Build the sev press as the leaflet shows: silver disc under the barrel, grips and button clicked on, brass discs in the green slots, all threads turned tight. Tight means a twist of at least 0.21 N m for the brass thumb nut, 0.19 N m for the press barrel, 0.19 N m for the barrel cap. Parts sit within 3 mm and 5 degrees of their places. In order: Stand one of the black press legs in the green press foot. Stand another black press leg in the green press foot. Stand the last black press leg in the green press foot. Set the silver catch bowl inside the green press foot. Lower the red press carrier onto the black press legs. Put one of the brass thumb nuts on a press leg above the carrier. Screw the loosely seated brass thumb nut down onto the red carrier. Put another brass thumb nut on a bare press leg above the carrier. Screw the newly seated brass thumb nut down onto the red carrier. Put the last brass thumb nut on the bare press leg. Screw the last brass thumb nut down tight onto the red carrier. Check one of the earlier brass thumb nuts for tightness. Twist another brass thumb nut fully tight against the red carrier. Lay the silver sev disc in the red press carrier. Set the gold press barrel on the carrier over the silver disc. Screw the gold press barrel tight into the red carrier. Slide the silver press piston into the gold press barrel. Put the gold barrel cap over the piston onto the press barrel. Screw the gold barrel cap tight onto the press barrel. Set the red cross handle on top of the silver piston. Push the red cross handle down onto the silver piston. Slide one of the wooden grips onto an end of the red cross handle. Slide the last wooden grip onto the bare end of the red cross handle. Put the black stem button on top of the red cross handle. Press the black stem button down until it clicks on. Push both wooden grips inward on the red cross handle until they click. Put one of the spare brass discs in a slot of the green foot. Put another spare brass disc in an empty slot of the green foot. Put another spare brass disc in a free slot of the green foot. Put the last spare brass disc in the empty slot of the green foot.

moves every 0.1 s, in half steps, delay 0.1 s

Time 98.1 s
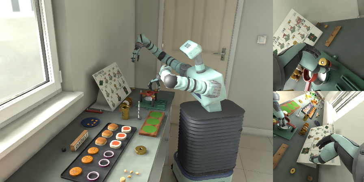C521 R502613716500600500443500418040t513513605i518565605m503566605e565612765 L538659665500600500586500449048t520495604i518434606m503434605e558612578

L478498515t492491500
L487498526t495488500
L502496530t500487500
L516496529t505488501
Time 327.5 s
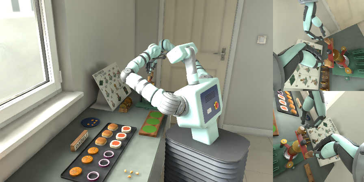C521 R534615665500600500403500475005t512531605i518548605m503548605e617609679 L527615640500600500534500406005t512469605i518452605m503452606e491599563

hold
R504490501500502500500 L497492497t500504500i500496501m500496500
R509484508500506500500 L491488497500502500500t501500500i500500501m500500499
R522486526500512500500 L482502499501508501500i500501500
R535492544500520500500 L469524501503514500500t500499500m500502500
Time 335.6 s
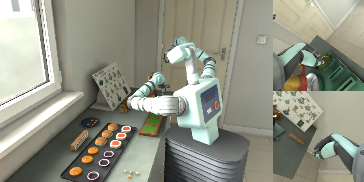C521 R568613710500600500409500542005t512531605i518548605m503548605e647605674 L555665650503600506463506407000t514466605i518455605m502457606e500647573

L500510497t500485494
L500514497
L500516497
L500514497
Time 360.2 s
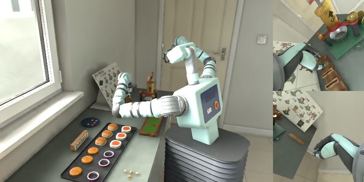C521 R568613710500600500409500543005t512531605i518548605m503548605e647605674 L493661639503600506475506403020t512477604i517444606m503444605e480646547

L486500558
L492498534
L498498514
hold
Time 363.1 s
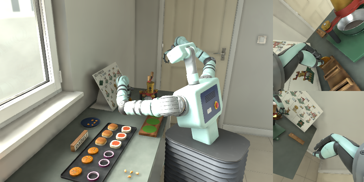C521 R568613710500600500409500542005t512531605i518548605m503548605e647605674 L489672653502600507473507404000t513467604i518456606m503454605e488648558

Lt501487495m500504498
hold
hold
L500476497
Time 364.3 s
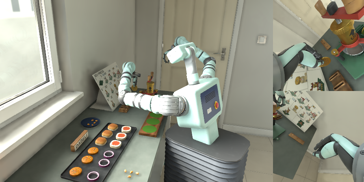C521 R568613710500600500409500542005t512531605i518548605m503548605e647605674 L504642655501600506473506404000t513467604i519457606m504455605e488629565

L557408501
L557408501
L559412501
L561422503t502487495
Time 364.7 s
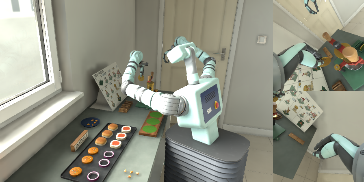C521 R568613710500600500409500542005t512531605i518548605m503548605e647605674 L516622656501600506473506404000t513467604i519457606m504455605e493615570

L564438502
L576468503
L588496503
L584524505500500500500
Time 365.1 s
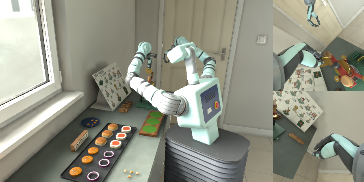C521 R568613710500600500409500542005t512531605i518548605m503548605e647605674 L532612657501600506473506404000t513467604i519457606m504455605e500608575

L571548504
L551572501
L537588499
L530596498e500572508
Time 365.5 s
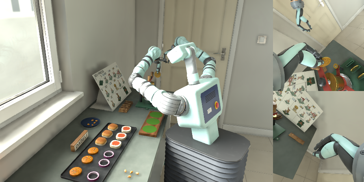C521 R568613710500600500409500542005t512531605i518548605m503548605e647605674 L546625658501600506473506404000t513467604i519457606m504455605e502616578

L530598498
L531596499
L533596500
L528590499
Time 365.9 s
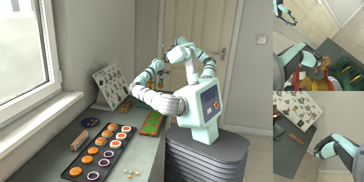C521 R568613710500600500409500542005t512531605i518548605m503548605e647605674 L553648658501600506473506404000t513467604i519457606m504455605e503631578

L524578498
L518554498500498500500t503487495i498511495
L511532497
L506512497500500500500
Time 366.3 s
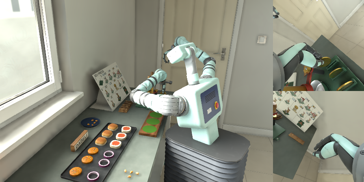C521 R568613710500600500409500542005t512531605i518548605m503548605e647605674 L558663659501600506474506404000t513467604i519457606m504455605e505639578

hold
L500496497
hold
hold
L498500496504494498500
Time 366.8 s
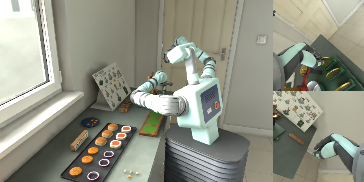C521 R568613710500600500409500542005t512531605i518548605m503548605e647605674 L558664659501600506474506404000t513467604i519457606m504455605e505640578

L498502496506488497500
L498504496506488497500
L498506496507490498500
L500510497
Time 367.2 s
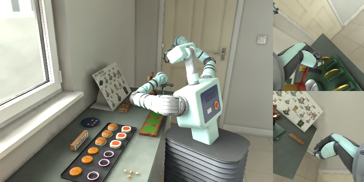C521 R568613710500600500409500542005t512531605i518548605m503548605e647605674 L557666659502599510482511402000t513467604i519457606m504455605e504642577

L500516497500498500500
L500518497
L501516496
L501508496
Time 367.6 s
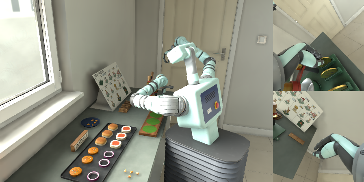C521 R568613710500600500409500542005t512531605i518548605m503548605e647605674 L557670659502599510483510402000t513467604i519457606m504455605e505645576

hold
hold
Lt502490497i498508497m500503499
Lt501496499i499503499m500501500
Lt500501500i500499500m500499500
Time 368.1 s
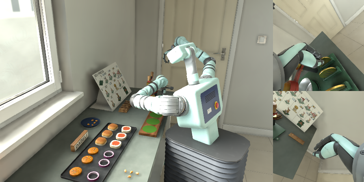C521 R568613710500600500409500542005t512531605i518548605m503548605e647605674 L558671659502599510483510402000t513467604i519457606m504455605e505645576

Lt500501500
Lt500502500i501498500m500498500
Lt500502500i500498500m500497500
Lt500505500i500493500m500494500
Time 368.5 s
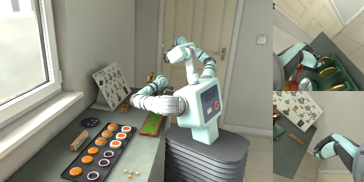C521 R568613710500600500409500542005t512531605i518548605m503548605e647605674 L558671659502599510483510402003t513470605i519455606m504453605e505645576

Lt500506500i500491500m500493500
Li499492500
hold
hold
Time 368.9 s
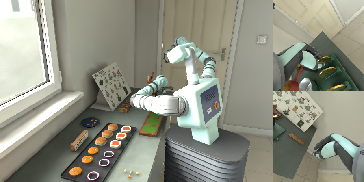C521 R568613710500600500409500542005t512531605i518548605m503548605e647605674 L557671659502599510483510402015t513475605i519447606m504446605e505645576

hold
hold
hold
hold
L500480497
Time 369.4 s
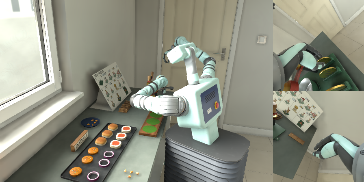C521 R568613710500600500409500542005t512531605i518548605m503548605e647605674 L557671659502599510483510402018t513476605i518445606m504446605e505645576

Rt500494500i500506500m500506500 L500460497t500502500i500498499m500498500
Rt500488500i500512500m500512500 L504440493t500508500i500493499m500492500
Rt500484500i500516500m500515500 L512430484t500511500i500489500m500489500
Ri500513500m500512500 L529434467
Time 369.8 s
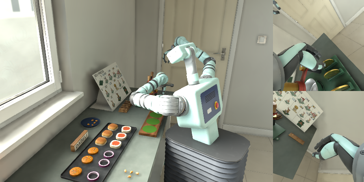C521 R568613710500600500409500542020t512523605i518556605m503556605e647605674 L558661658502599510483511402026t513480605i518441605m504441605e504638578

Ri500507500 L545444449
L553450438
L558452433
Rm500501500 L553456438
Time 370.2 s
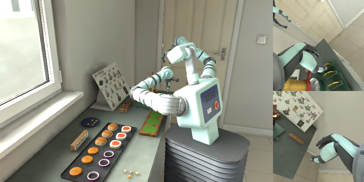C521 R568613710500600500409500542039t512514605i518565605m503565605e647605674 L568650647502599511483511402040t513487605i518434606m503434605e504629579

L547464445
L534474461e510478507
L521482475e509490505
L510490487
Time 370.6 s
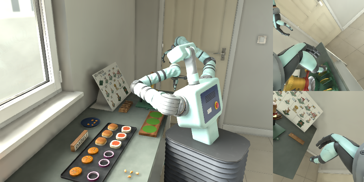C521 R568613710500600500409500542039t512514605i518565605m503566605e647605674 L577643637502599511483511402040t513487605i518434606m503434605e506622581

hold
hold
hold
hold
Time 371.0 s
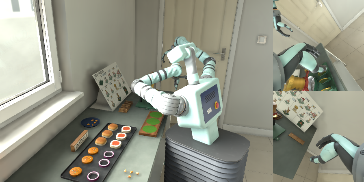C521 R568613710500600500409500542039t512513605i518565605m503566605e647605674 L577643636502599510483511402040t513487605i518434606m503434605e506622581

hold
hold
hold
hold
